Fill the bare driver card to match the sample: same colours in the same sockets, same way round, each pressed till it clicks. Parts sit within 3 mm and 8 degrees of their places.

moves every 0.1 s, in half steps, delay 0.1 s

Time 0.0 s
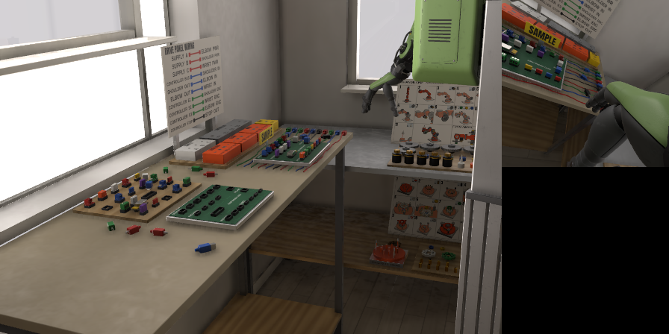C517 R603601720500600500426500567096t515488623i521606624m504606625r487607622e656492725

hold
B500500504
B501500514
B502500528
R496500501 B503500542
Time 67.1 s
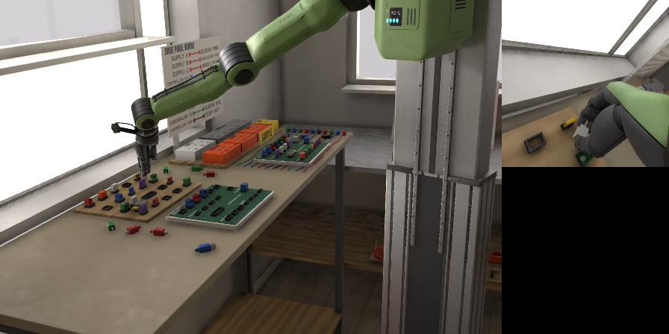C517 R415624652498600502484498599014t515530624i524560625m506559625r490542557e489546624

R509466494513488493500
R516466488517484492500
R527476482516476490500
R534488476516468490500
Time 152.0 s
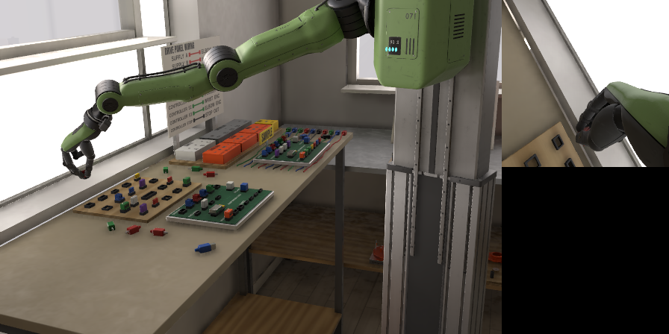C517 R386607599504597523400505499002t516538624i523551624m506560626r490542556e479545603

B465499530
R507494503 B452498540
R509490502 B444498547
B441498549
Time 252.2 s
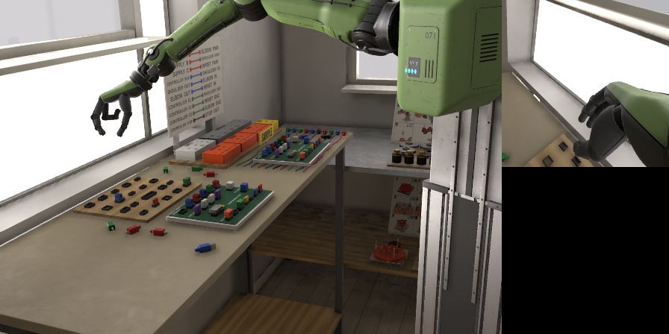C517 R405582607485596475401485500029t515524624i524569625m506569626r490540566e499504624

R500502498
R500508500500500500500
R500518500e500518500
R500530500e500530500
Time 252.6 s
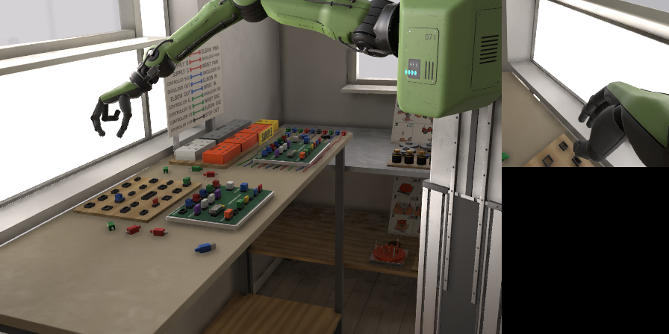C517 R405583607485596475401485500029t515524624i524569625m506569626r490540566e499505624

R500544500e500542500
R500554500e498546498
R500560500e497548497
R500556498e497548497
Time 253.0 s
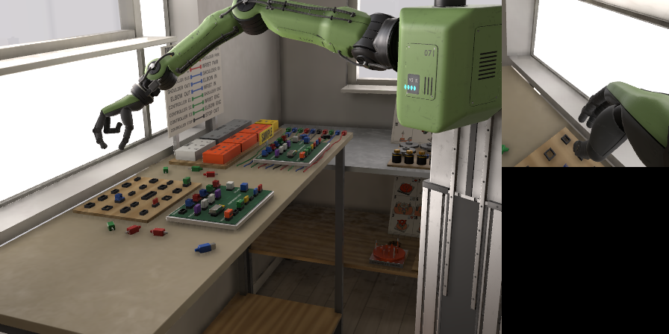C517 R405593607485596475401485500029t515524624i524569625m506569626r490540566e499513624

R498548498e500546498
R498548498e500546500
R498546500e500546500
R498548500e500546500
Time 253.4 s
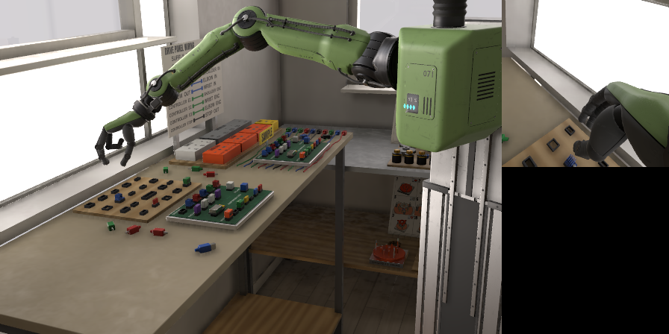C517 R405604607485596475401485500029t515524624i524569625m506569626r490540566e499523624

R498548500e500546500
R498548500e500546500
R498548500e500546500
R498548500e500546500
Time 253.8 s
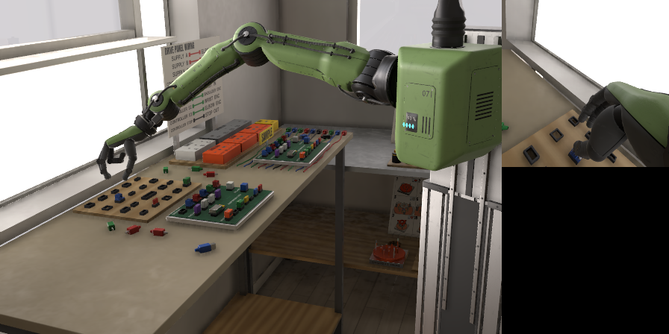C517 R405613607485596475401485500029t515524624i524569625m506569626r490540566e499533624

R498546498e500546500
R498536498e502544502
R498522498e502530502
R500510500
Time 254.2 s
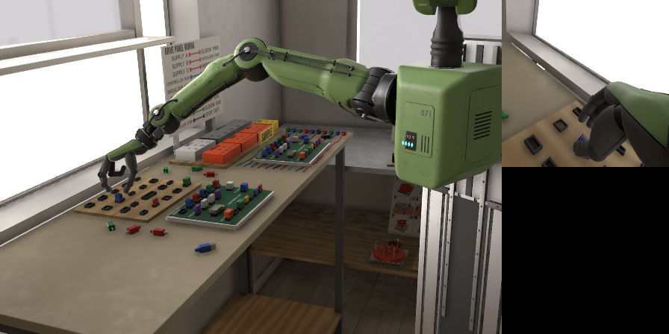C517 R405622607485596475401485500029t515524624i524569625m506569626r490540566e499543624

hold
hold
hold
hold
R500516502502504500500t500504501i500495500m500495500
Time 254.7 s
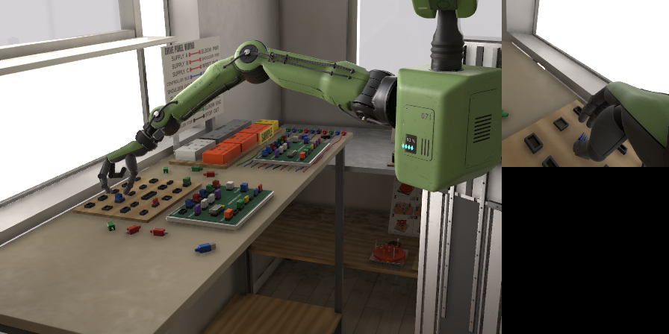C517 R405622607485596475401485500029t515524624i524569625m506569626r490540566e499544624

R502528502506508499500
R502524500t500504500i499495500m500494500
Rt500506500i499495500m500494500
Ri500495500m500494500
